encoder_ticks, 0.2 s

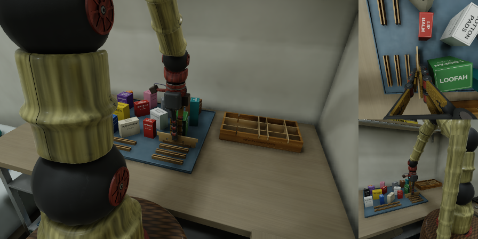R joints 10 6 36 101 0 37 92, 508 -88 50, -1 0 -100, 98 -22 -1, 3. Torso joints 143. Base. Camera -209 -159 515, 87 7 -49, 9 -100 1
2167,2112,2460,3200,2046,2469,3099,3,143,0,0,2048

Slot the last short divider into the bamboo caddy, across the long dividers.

2170,2083,2437,3207,2050,2511,3091,0,143,0,0,2048
